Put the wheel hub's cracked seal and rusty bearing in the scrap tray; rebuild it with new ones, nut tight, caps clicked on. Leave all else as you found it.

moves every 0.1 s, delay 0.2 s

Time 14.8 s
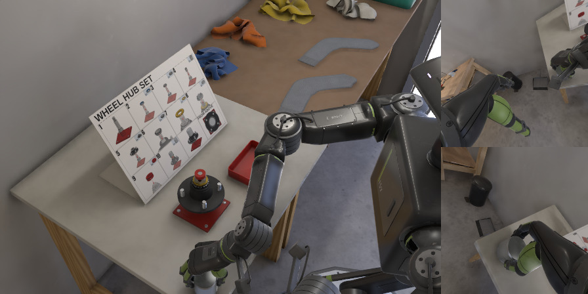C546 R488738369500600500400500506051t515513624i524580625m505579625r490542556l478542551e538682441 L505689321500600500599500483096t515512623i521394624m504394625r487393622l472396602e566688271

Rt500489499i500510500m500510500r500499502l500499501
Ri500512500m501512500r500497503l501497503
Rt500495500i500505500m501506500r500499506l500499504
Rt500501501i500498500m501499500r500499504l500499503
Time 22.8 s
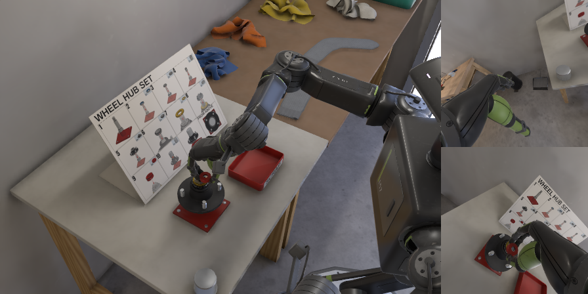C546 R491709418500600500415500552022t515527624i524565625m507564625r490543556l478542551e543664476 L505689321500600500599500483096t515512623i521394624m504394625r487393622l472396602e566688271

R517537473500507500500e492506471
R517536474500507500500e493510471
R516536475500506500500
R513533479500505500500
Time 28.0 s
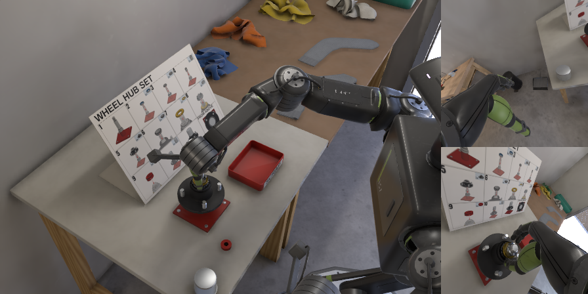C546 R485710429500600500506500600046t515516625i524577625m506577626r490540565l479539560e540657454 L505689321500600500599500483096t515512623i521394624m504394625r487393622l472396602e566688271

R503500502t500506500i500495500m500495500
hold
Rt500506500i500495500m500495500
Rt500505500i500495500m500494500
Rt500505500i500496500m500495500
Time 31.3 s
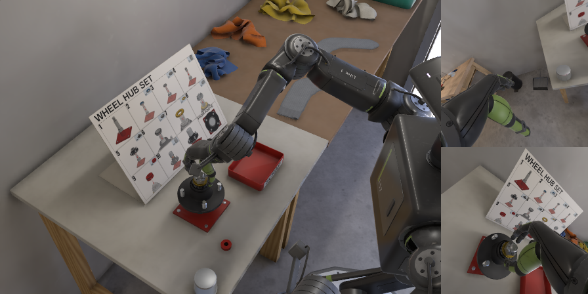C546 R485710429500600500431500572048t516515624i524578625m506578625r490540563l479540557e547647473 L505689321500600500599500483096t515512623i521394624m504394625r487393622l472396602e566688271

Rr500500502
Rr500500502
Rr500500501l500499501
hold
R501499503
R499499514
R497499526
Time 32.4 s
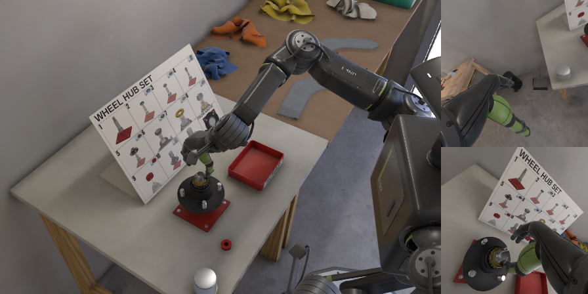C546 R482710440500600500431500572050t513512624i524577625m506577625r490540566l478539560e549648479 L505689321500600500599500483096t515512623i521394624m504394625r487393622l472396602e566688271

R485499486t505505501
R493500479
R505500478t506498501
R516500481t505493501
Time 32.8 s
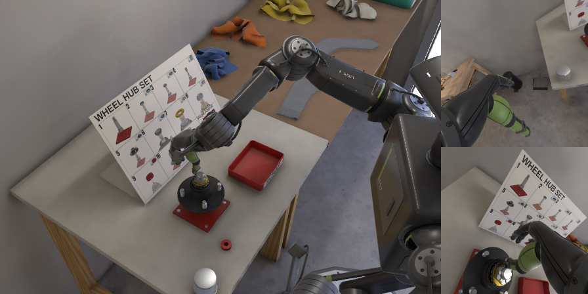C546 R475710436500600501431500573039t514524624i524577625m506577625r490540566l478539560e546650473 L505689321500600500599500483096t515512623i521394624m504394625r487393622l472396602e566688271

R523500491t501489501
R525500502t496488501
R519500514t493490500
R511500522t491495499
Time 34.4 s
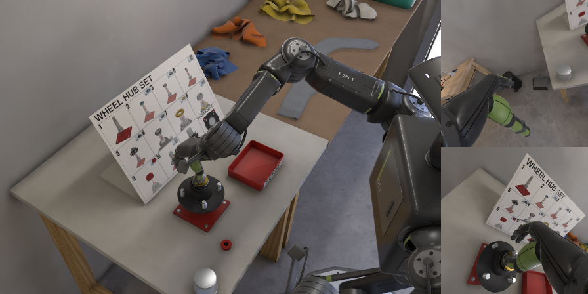C546 R481709431500600500431500572046t523517624i524577625m506577625r490540566l478539560e546648473 L505689321500600500599500483096t515512623i521394624m504394625r487393622l472396602e567687270

R499499523t492499500
R489499518t493504500
R482499508t497507500
R481499497t499507500
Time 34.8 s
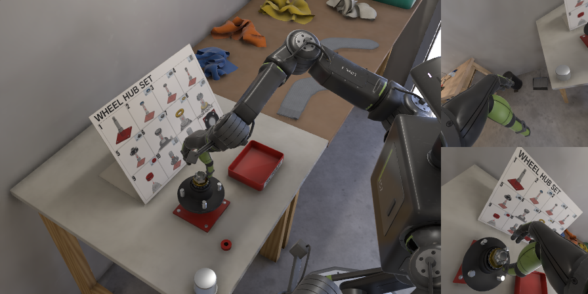C546 R481709440500600500431500573053t512510624i524577625m506577625r490540566l478539560e549648479 L505689322500600500599500483096t515512623i521394624m504394625r487393622l472396602e566688271

R486499486t503507500
R493499479t507505501
R504500478t509499501
R515500481t509493501
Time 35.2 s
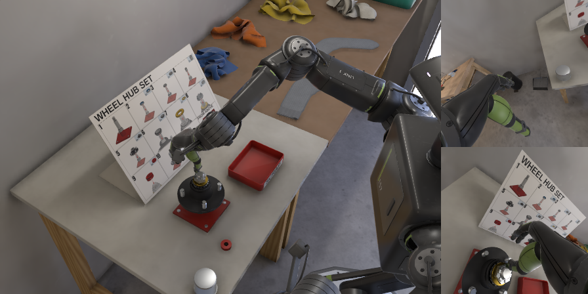C546 R475709437500600501431500572038t509524623i524577625m506577625r490540566l478539560e546650473 L505689321500600500599500483096t515512623i521394624m504394625r487393622l472396602e566688271

R524500489t505487501
R527501501t499484502
R521500515t494487501
R511499523t492493500
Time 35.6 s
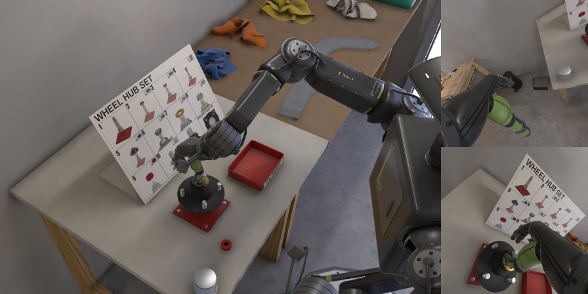C546 R482709431500600500431500572049t522514625i524577625m506577625r490540566l478539560e546648473 L505689321500600500599500483096t515512623i521394624m504394625r487393622l472396602e567687270

R498499523t492499500
R489499518t494503500
R483499507t497505500
R481499497t500506500
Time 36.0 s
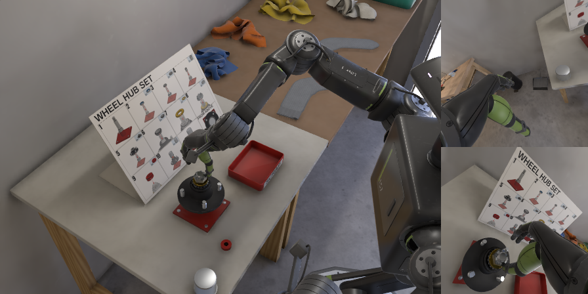C546 R482709440500600500431500573054t513508625i524577625m506577625r490540566l478539560e549648479 L505689322500600500599500483096t515512623i521394624m504394625r487393622l472396602e566688271

R485499487t504508500
R493499480t508505500
R505500477t510500500
R516500479t509494501
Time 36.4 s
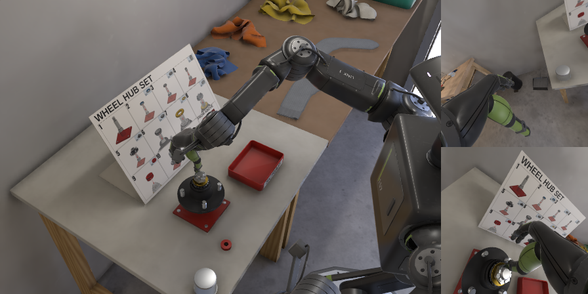C546 R475709437500600501431500572039t509523623i524577625m506577625r490540566l478539560e546650473 L505689322500600500599500483096t515512623i521394624m504394625r487393622l472396602e566688271

R527501485t505488502
R532501494t499485502e506491507
R523499501t496488501
R509499502t496496500
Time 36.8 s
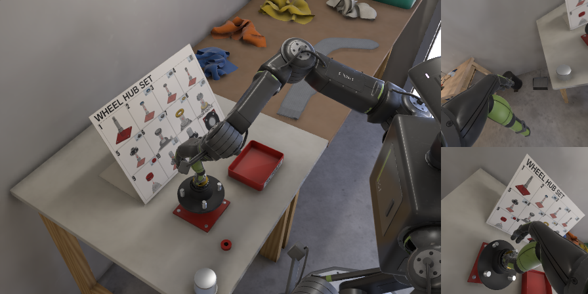C546 R484709430500600501431500572047t519515624i524577625m506577625r490540566l478539560e546647473 L505689321500600500599500483096t515512623i521394624m504394625r487393622l472396602e567688271

Rt496501500
Rt497504500
hold
hold
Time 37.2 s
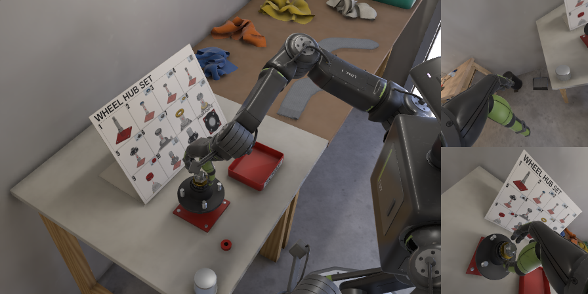C546 R485709430500600500431500573048t515514624i524577625m506577625r490540566l478539560e547647473 L505689321500600500599500483096t515512623i521394624m504394625r487393622l472396602e566688271

R502498501
R502498501
hold
R501499500
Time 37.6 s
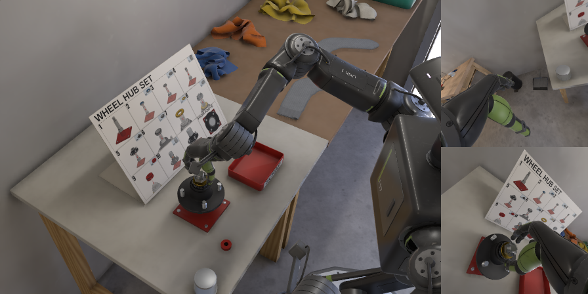C546 R485709430500600500431500572046t515516624i524577625m506577625r490540566l478539560e547647473 L505689321500600500599500483096t515512623i521394624m504394625r487393622l472396602e566688271

hold
hold
R500499514
R498499526
R492498527
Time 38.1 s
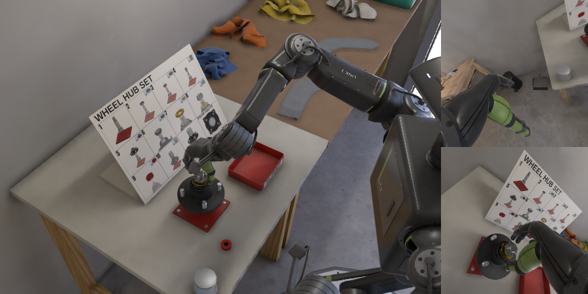C546 R485709430500600500431500572046t515516624i524577625m506577625r490540566l478539560e548647475 L505689321500600500599500483096t515512623i521394624m504394625r487393622l472396602e566688271

R487498519
R482499508
R480499497t503504500
R485499487
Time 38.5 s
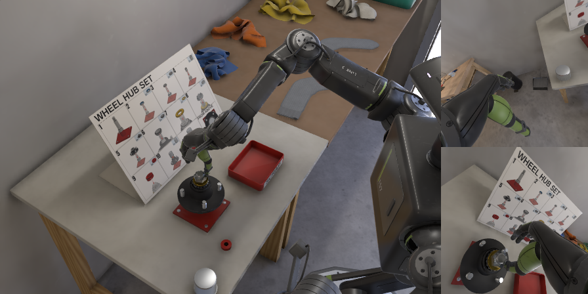C546 R481709440501600500431500572049t512514624i524577625m506577625r490540566l478539560e548648478 L505689321500600500599500483096t515512623i521394624m504394625r487393622l472396602e566688271

R493500479t507501500
R505500478t507496501
R516500481t506492501
R523500490t501489501
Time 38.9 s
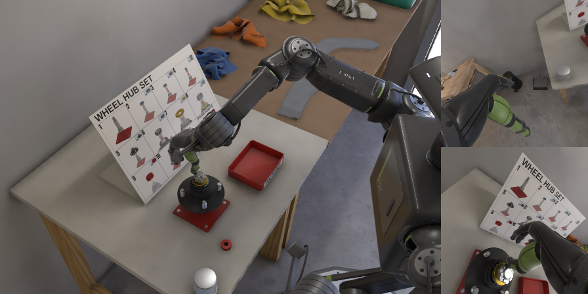C546 R475708435500600501431500573037t515525623i524577625m506577625r490540566l478539560e546649472 L505689321500600500599500483096t515512623i521394624m504394625r487393622l472396602e566688271

R525500502t496488501
R519499515t494491500
R511499518t494496500
R505500501t496500500
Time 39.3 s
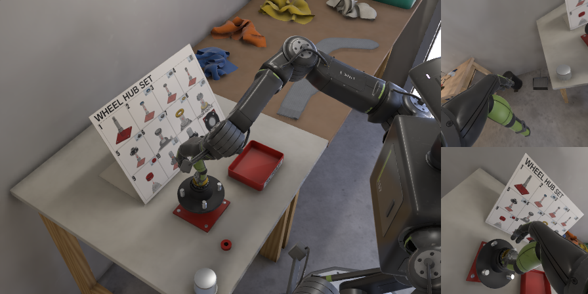C546 R483708432500600501431500572049t519513625i524577625m506577625r490540566l478539560e548647476 L505689321500600500599500483096t515512623i521394624m504394625r487393622l472396602e566688271

R504500481t498503500
R503499481t500505500
hold
hold
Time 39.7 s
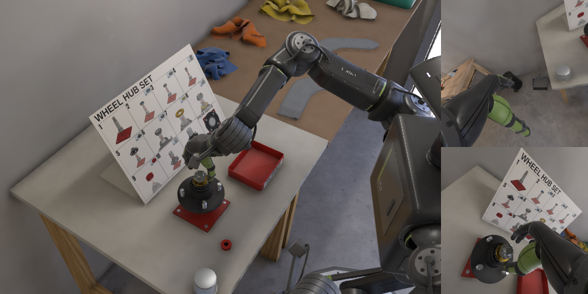C546 R485709429500600501431500572049t515514624i524577625m506577625r490540566l478539560e547647473 L505689321500600500599500483096t515512623i521394624m504394625r487393622l472396602e566688271

R502499503
hold
hold
hold
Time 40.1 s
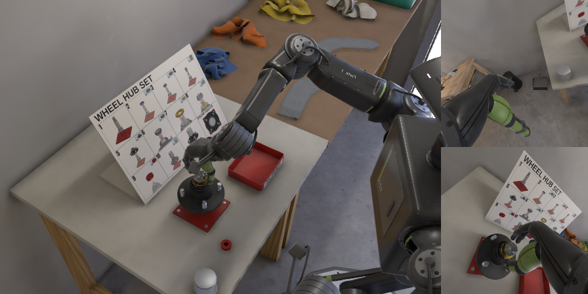C546 R485709430500600500431500572047t515516624i524577625m506577625r490540566l478539560e547647473 L505689321500600500599500483096t515512623i521394624m504394625r487393622l472396602e566688271

R500499500
hold
hold
hold
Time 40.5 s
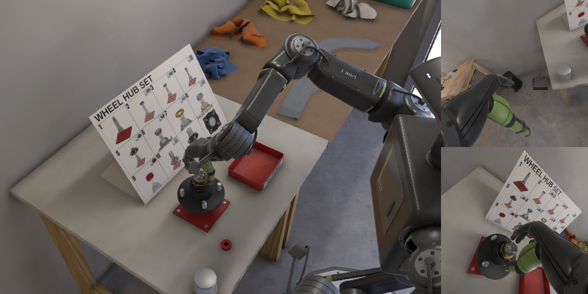C546 R485709429500600500431500573047t515516624i524577625m506577625r490540566l478539560e547647473 L505689321500600500599500483096t515512623i521394624m504394625r487393622l472396602e566688271

R502499501500496500500
R502499501500492500500
R501499501499491501500
R501499501499492501500
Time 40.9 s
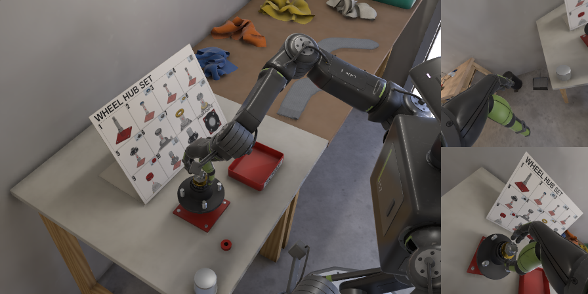C546 R485709429501600501427500568047t515516624i524577625m506577625r490540566l478539560e547647475 L505689321500600500599500483096t515512623i521394624m504394625r487393622l472396602e566688271

R501499501500495500500
hold
hold
Rt500505500i500495500m501495500
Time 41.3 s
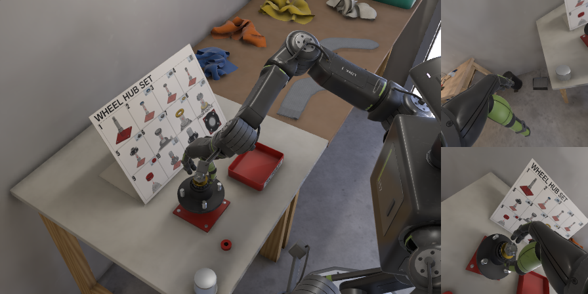C546 R485709430500600500422500562047t515516624i524577625m506577625r490540566l478539560e548647477 L505689321500600500599500483096t515512623i521394624m504394625r487393622l472396602e566688271

hold
Ri500495500m500495500
Rt500504500i500495500m500495500
Rt500504500i500496500m500495500
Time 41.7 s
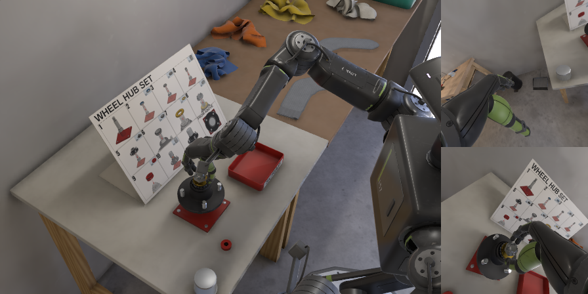C546 R485709429500600500422500562037t515520624i524573625m507573625r490540566l478539560e548647477 L505689321500600500599500483096t515512623i521394624m504394625r487393622l472396602e566688271

Rt500504500i500495500m500495500
Rt500504500i500495500m500495500
Rt499500500i500495500m500495500
Ri500501500m500494500
